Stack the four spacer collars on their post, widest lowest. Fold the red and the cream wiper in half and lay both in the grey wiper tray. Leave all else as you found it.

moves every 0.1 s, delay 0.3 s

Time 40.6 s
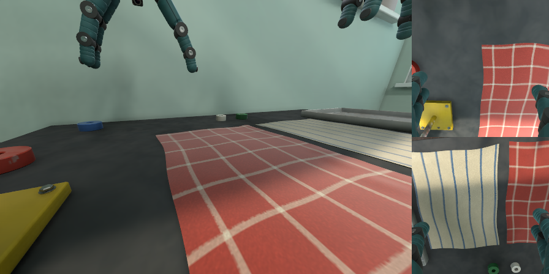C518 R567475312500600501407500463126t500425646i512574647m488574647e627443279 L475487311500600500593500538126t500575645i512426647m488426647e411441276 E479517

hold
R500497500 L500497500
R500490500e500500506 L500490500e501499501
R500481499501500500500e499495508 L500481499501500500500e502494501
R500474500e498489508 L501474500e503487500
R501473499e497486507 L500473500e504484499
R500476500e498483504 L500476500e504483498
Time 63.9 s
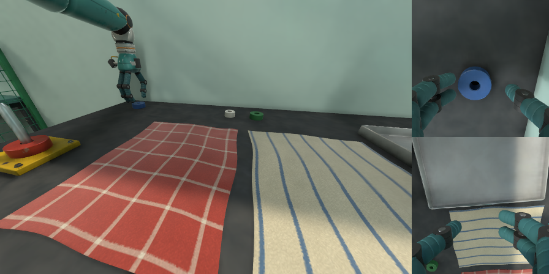C529 R592490290500600500477500403046t500467645i512531647m488531647e633447228 L428530390501600500523500597063t500541645i512461647m488461647e430468315 E514529

L501514497500500500500t500493499i500506499m500506499
Lt500484497i500513498m500513498
L500503500t500496500i500503500m500503500
Lt500504501i500498501m500498501
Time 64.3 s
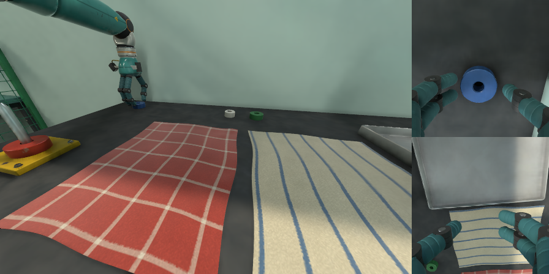C529 R592490290500600500477500403046t500467645i512531647m488531647e633447228 L429534388500600500523500597055t500536645i512464646m488464646e423470314 E514529

Lt500507502i500495501m500495501
hold
Lt500502500i500498500m500499500
Lt500495500i500505500m500505500
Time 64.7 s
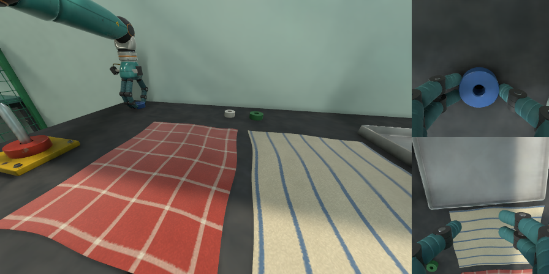C529 R592490290500600500477500403046t500467645i512531647m488531647e633447228 L429536388500600500523500597046t500532645i512468646m488468646e423471314 E514529

Li500505500
Lt500495500i500505500m500505500
Lt500494500i500505500m500505500
Lt500499500i500505500m500501500
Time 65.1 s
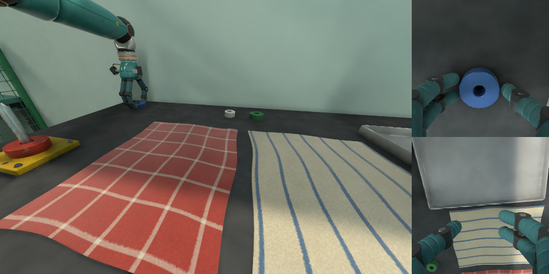C529 R592490290500600500477500403046t500467645i512531647m488531647e633447228 L429536388500600500523500597050t500534646i512467647m488467647e423471314 E514529

Lt500498500i500501500
Lt500492498i500505499m500506499
Lt500486496i500510497m500511497
Lt500482494i500513496m500514496
Lt500483495
Lt500483495i500513497m500514497
L500501500
L500500500
L500498500
L500491499
L500480498
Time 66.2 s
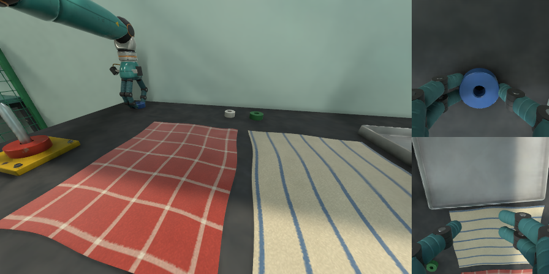C529 R592490290500600500477500403046t500467645i512531647m488531647e633447228 L429536388500600500523500597041t500529645i512472646m488470646e423471314 E514529

L499474492
L497473481
L494474473
L493476466
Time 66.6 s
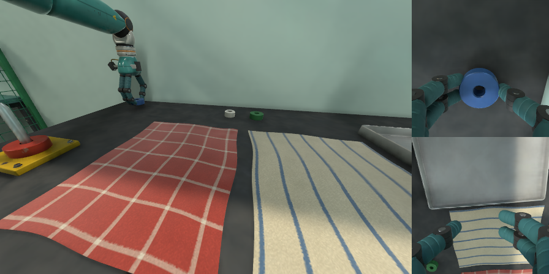C529 R592490290500600500477500403046t500467645i512531647m488531647e633447228 L429531387500600500523500597041t500529645i512472646m488470647e421469313 E514529

L492480458
L491483450
L489482443
L488480437
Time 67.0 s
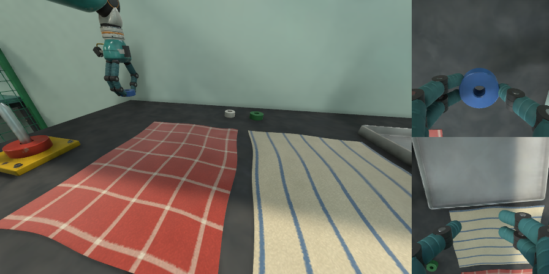C529 R592490290500600500477500403046t500467645i512531647m488531647e633447228 L427522377500600501523499597041t500529645i512472646m488470647e403462306 E514529

L488478434499500499500
L488479435
L487482434
L487486433
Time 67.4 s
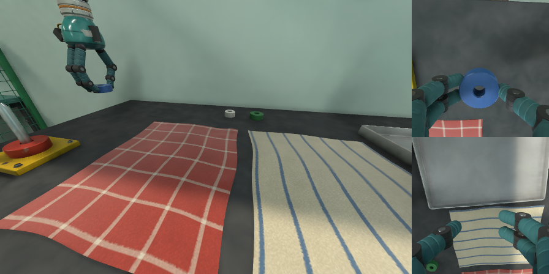C529 R592490290500600500477500403046t500467645i512531647m488531647e633447228 L423513350499600501523499597041t500529645i512472646m488470647e383454290 E514529

L488493437
L490498444e488481450
L492501457
L495501471
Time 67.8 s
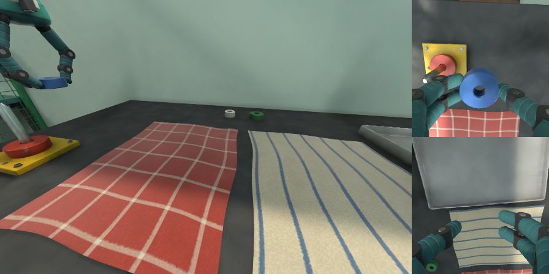C529 R592490290500600500477500403046t500467645i512531647m488531647e633447228 L418507325499600501523499597041t500529645i512472646m488470647e371442267 E514529

L497500485
hold
hold
hold
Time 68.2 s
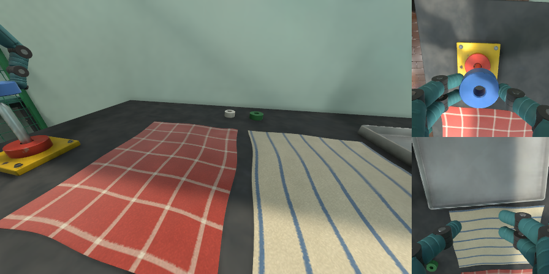C529 R592490290500600500477500403046t500467645i512531647m488531647e633447228 L415507305500600501523499597041t500529645i512472646m488470647e368436250 E514529

L500506501
L499513501
L499517500
L500517500
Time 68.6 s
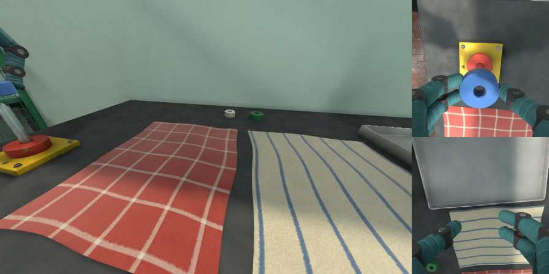C529 R592490290500600500477500403046t500467645i512531647m488531647e633447228 L415507305500600500523500597041t500529645i512472646m488470647e368436248 E514529

L500521500
L500527499
L501528499
L501525499
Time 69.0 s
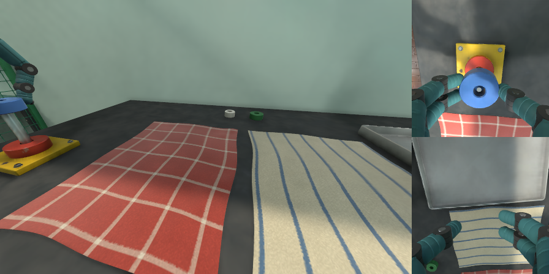C529 R592490290500600500477500403046t500467645i512531647m488531647e633447228 L415514305500600500523500597041t500529645i512472646m488470647e368436250 E514529

L501518499
L501512499
L500506499
hold
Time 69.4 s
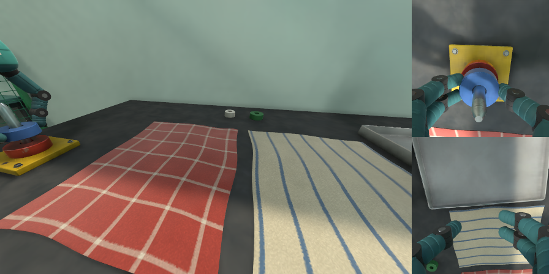C529 R592490290500600500477500403046t500467645i512531647m488531647e633447228 L415526305500600500523500597041t500529645i512472646m488470647e368438254 E514529

hold
L501501500t500491498i500507499m500507499
Lt500499500i500500501m500500501
Lt500502500i500498500m500498500
L500498500t500503500i500497500m500497500
L500489500t500504500i500497500m500496500
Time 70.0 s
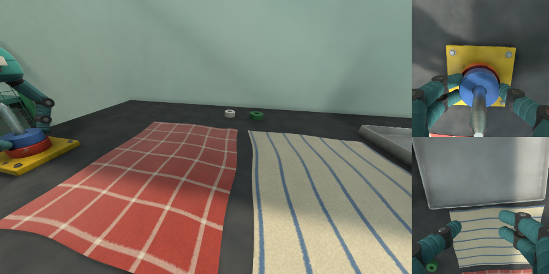C529 R592490290500600500477500403046t500467645i512531647m488531647e633447228 L415529305500600500523500597043t500530645i512471647m488470647e368439256 E514529

L500476500t500505500i500495500m500495500
L500462500m500497500
L502452501e498496485
L511448505
L524454510
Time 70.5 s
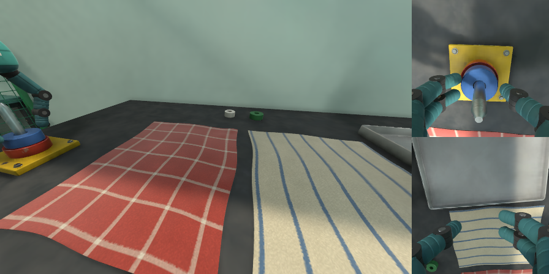C529 R592490290500600500477500403046t500467645i512531647m488531647e633447228 L415524305500600500523500597050t500534646i512468647m488466647e368437254 E514529

L541477517
L555500523
L561511526
L562512525e535523568
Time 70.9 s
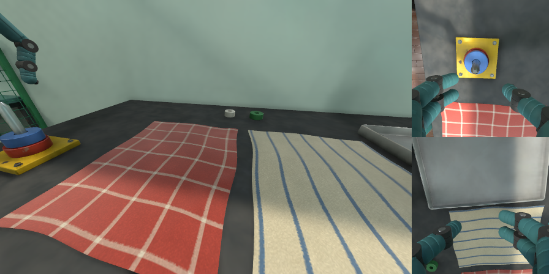C529 R592489290500600500477500403046t500467645i512531647m488531647e633447229 L418505306500600501523499597055t500536646i512465647m488464647e368437253 E514529

L561512524e541521561
L562512524e546522555
L562513524e550520548
L561512524
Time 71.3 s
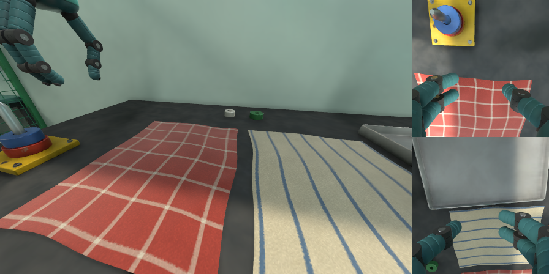C529 R592489290500600500477500403046t500467645i512531647m488531647e633446228 L444505317500600499523501597055t500537646i512465647m488464647e378447282 E514529

L561511523
L561512523
L560512524
L560512525
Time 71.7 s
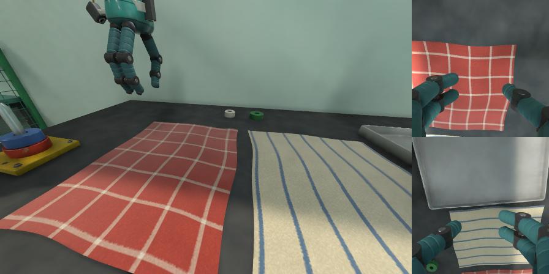C529 R592490290500600500477500403046t500467645i512531647m488531647e633447228 L470510328500600499523501597055t500537646i512465647m488464647e400455304 E514529

L561512525
L560512524
L560514524
L558517524
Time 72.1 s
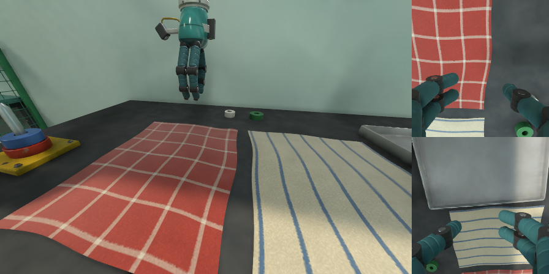C529 R592490290500600500477500403046t500467645i512531647m488531647e633447228 L496515339499600499523501597055t500537646i512465647m488464647e426461315 E514529

L550519521
L541520518
L531518514
L521514510
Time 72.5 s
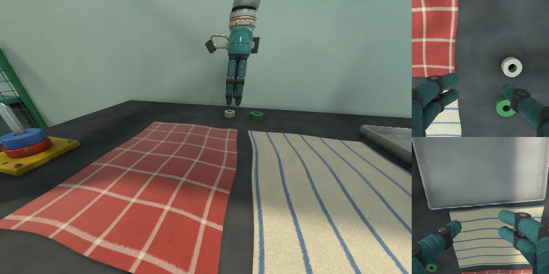C529 R592490290500600500477500403046t500467645i512531647m488531647e633447228 L522521349500600498523502597055t500537646i512465647m488464647e456465315 E514529

L511508507
hold
L500501502501500500500
hold
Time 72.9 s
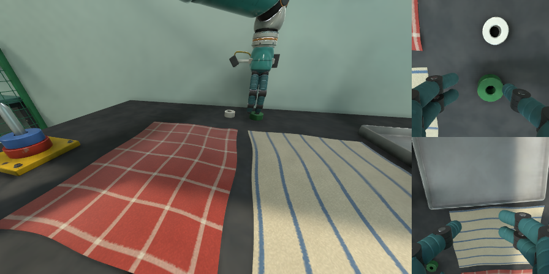C529 R592490290500600500477500403046t500467645i512531647m488531647e633447228 L536529355500600499523501597055t500537646i512465647m488464647e478468308 E514529

hold
R502500499 L495490498
R503500498 L489478495
R504500497 L482463492
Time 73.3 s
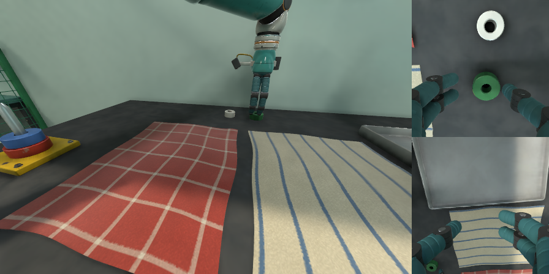C529 R592490290500600500477500403046t500467645i512531647m488531647e633447228 L537530356500600500523500597055t500537646i512465647m488464647e481468306 E514529

R504500497 L478454489
R505500497 L476449489
R505500497 L477452489
R504500498 L482463491
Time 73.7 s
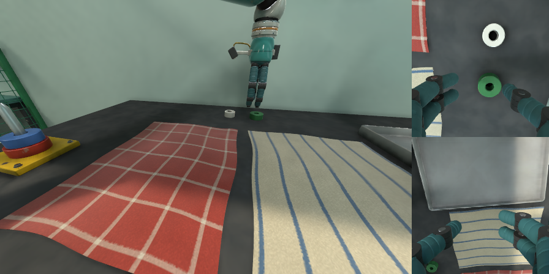C529 R593490289500600500477500403046t500467645i512531647m488531647e633446227 L532521354500600500523500597055t500537646i512465647m488464647e471464311 E514529

R502500499 L489476494
L495488497
R501500500
hold
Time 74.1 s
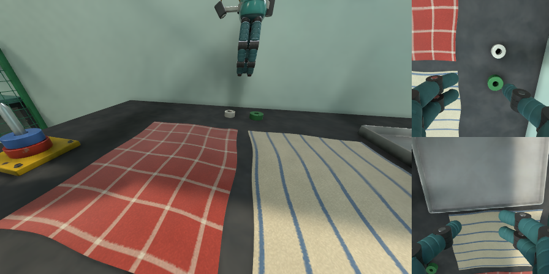C529 R595490288500600500477500403046t500467645i512531647m488531647e634446225 L523502349500600501523499597055t500537646i512465647m488464647e458454314 E514529

L500500500
hold
B505495500
B512487500
R502502501500500500500 B519479500
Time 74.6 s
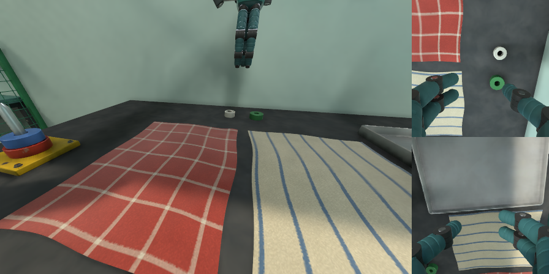C529 R595490288500600500477500403046t500467645i512531647m488531647e634446225 L522499348500600500523500597055t500537646i512465647m488464647e457453314 E514529

B524473500
R502501501 B524473501
B521476501
B514484500
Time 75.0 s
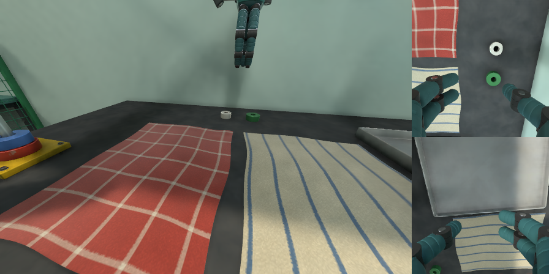C529 R595490288500600500477500403046t500467645i512531647m488531647e634446225 L522498348500600500523500597055t500537646i512465647m488464647e457453315 E514529

B506493500
hold
hold
hold
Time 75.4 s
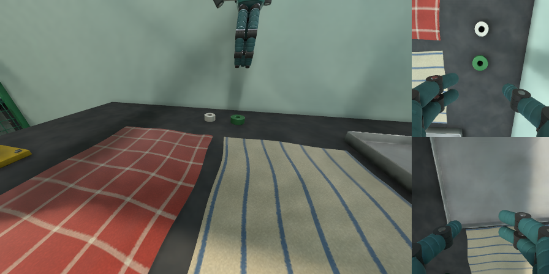C529 R595490288500600500477500403046t500467645i512531647m488531647e633446224 L522499348500600500523500597055t500537646i512465647m488464647e456453314 E514529

hold
hold
hold
hold
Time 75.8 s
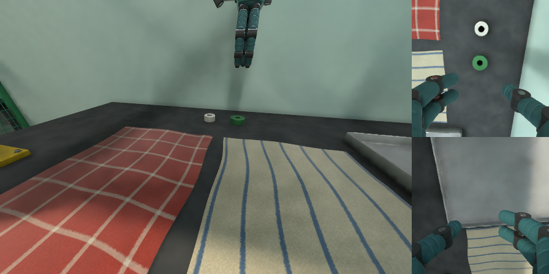C529 R595490288500600500477500403046t500467645i512531647m488531647e634446225 L522498348500600500523500597055t500537646i512465647m488464647e457453315 E514529

L500510500
L500522500
L500537500
L501546500
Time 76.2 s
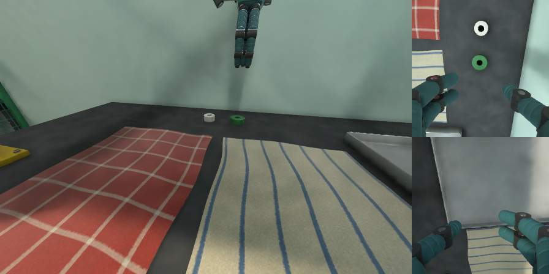C529 R595490288500600500477500403046t500467645i512531647m488531647e634446225 L522499348500600500523500597055t500537646i512465647m488464647e457453314 E514529

L501550499
L501547499
L501536500
L500524500
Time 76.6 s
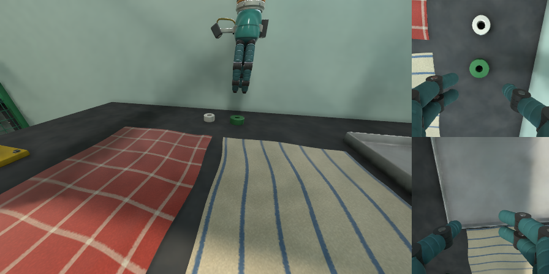C529 R595490288500600500477500403046t500467645i512531647m488531647e634446225 L522516348500600500523500597055t500537646i512465647m488464647e456460315 E514529

L500512500
hold
hold
hold
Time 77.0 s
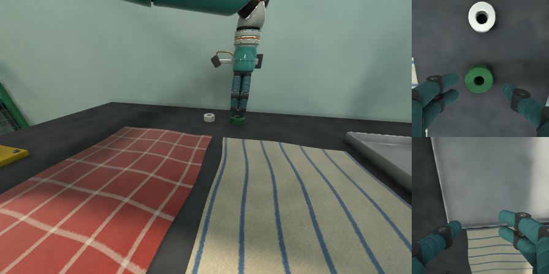C529 R595490288500600500477500403046t500467645i512531647m488531647e634446225 L522529348500600500523500597055t500537646i512465647m488464647e456468315 E514529

L499506500t500499500i500501500m500501500
L499512500t500492499i500507499m500507499
L499515499t500497500i500504500m500504500
L500513500t500493499i500506499m500506499
L500508500t500484496i500513497m500513497
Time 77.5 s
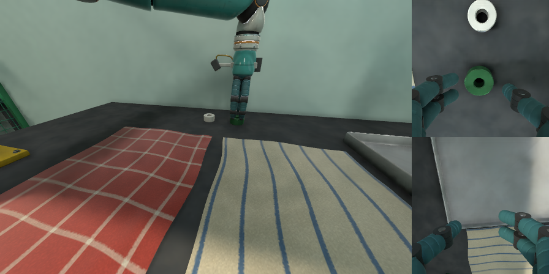C529 R595490288500600500477500403046t500467645i512531647m488531647e634446225 L522531348500600500523500597054t500536646i512465647m488465647e456469315 E514529

Lt500500501i500501500m500501500
Lt500504501i500497501m500497501
Lt500507501i500494501m500495501
Lt500497501i500503501m500503501
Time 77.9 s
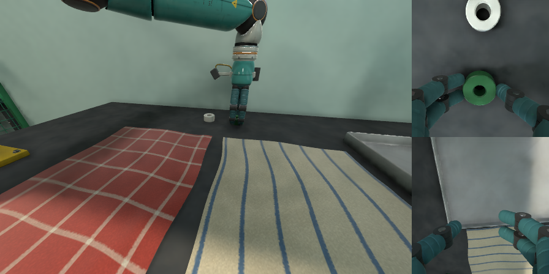C529 R595490288500600500477500403046t500467645i512531647m488531647e634446225 L522536348500600500523500597035t500526644i512474645m488474645e456472315 E514529

Lt500495500m500505500
Lt500495500i500505500
Lt500494500i500506500m500506500
Lt500499500i500501500m500501500
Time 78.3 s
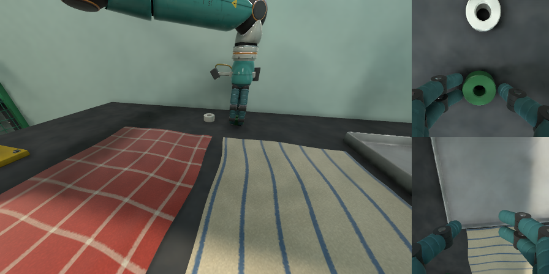C529 R595490288500600500477500403046t500467645i512531647m488531647e634446225 L522536348500600500523500597041t500530646i512471647m488471647e456472315 E514529

Lt500493498i500506499m500505499
Lt500487496i500510497m500510497
Lt500483494i500513496m500514496
Li500513496
L500500500t500483494i500514496m500514496
hold
L500499500
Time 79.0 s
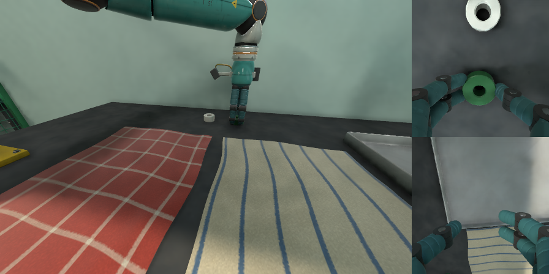C529 R595490288500600500477500403046t500467645i512531647m488531647e634446225 L522536348500600500523500597033t500525645i512476647m488475647e456472315 E514529

L500496500
L499487499
L496478498
L483471493
L468470488
L453476482
